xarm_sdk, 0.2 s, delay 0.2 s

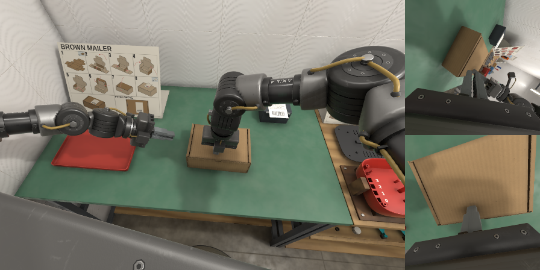R 487 59 96, 8 8 -99, 13 -99 -7, 0. L 481 223 140, 34 -80 -49, 35 -38 86, 6. Base. Head 14 54. Camera 121 18 694, 57 14 -81, 24 -97 0
right.set_servo_cartesian([487.3, 58.6, 95.5, -175.7, -4.9, 7.2])
right.set_gripper_position(0)
left.set_servo_cartesian([480.6, 222.6, 140.4, 120.0, 8.9, 27.9])
left.set_gripper_position(43)
base.move(0.0, 0.0, 0.0)
head.move(14.0, 54.1)

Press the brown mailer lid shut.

right.set_servo_cartesian([487.4, 58.8, 89.5, -175.7, -4.9, 7.2])
right.set_gripper_position(3)
left.set_servo_cartesian([484.8, 237.9, 146.9, 127.6, 5.3, 26.3])
left.set_gripper_position(0)
base.move(0.1, 0.0, 0.0)
head.move(14.0, 54.0)
